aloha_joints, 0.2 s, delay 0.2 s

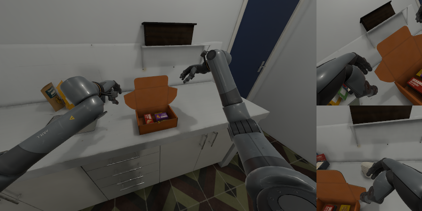R joints 51 49 5 75 65 -83 34, 711 -376 280, 16 64 -75, 97 -23 1, 50, tips 17 12 124, 26 78 125, 6 80 125, -13 40 67. L joints 56 47 -41 116 30 -70 58, 643 36 254, 41 -22 -89, -87 20 -45, 44, tips 17 -16 124, 26 -76 125, 6 -77 124, -13 -40 66. Torso joints 625. Base. Head -17 34. Camera 134 -25 518, 79 -24 -56, -30 -96 0
[0.978, 0.812, -0.715, 2.031, 0.521, -1.216, 1.016, 0.46, 0.017, -0.016, 0.124, 0.026, -0.076, 0.125, 0.006, -0.077, 0.124, -0.013, -0.040, 0.066, 0.896, 0.857, 0.089, 1.309, 1.135, -1.454, 0.599, 0.52, 0.017, 0.012, 0.124, 0.026, 0.078, 0.125, 0.006, 0.080, 0.125, -0.013, 0.040, 0.067, 0.625, 0.000, 0.000, 0.000, -0.300, 0.597]

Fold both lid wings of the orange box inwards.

[1.006, 0.632, -0.580, 1.688, 0.670, -1.228, 1.250, 0.46, 0.017, -0.017, 0.124, 0.026, -0.078, 0.125, 0.006, -0.077, 0.124, -0.013, -0.040, 0.066, 0.851, 0.827, 0.084, 1.274, 1.125, -1.391, 0.544, 0.46, 0.017, 0.017, 0.124, 0.026, 0.077, 0.125, 0.006, 0.077, 0.125, -0.013, 0.041, 0.067, 0.625, 0.000, 0.000, 0.000, -0.300, 0.597]
